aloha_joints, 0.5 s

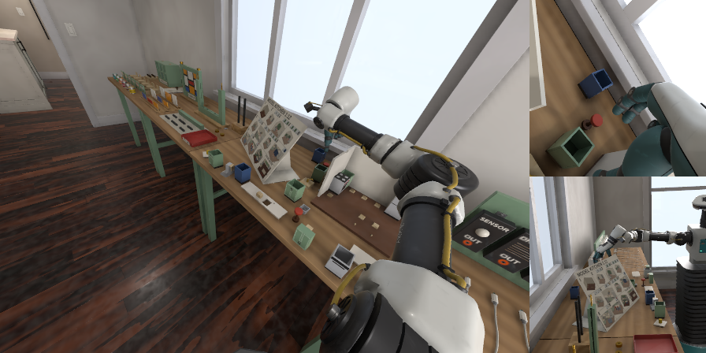R joints 15 97 81 59 -78 55, 406 -750 195, -10 -10 -99, 43 -90 5, 68, tips 15 5 125, 24 89 125, 6 87 125, -10 40 66, -21 39 60. Torso joints 199. Base. Head -45 30. Camera 145 -70 503, 51 -61 -61, -70 -71 13
[0.253, 1.690, 1.405, 1.030, -1.361, 0.963, 0.71, 0.015, 0.005, 0.125, 0.024, 0.089, 0.125, 0.006, 0.087, 0.125, -0.010, 0.040, 0.066, -0.021, 0.039, 0.060, 0.199, 0.000, 0.000, 0.000, -0.787, 0.523]

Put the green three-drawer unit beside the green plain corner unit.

[-0.238, 1.851, 1.147, 1.366, -1.011, 1.249, 0.28, 0.015, 0.025, 0.125, 0.024, 0.065, 0.126, 0.007, 0.063, 0.125, -0.010, 0.041, 0.065, -0.022, 0.039, 0.059, 0.199, 0.000, 0.000, 0.000, -0.786, 0.523]
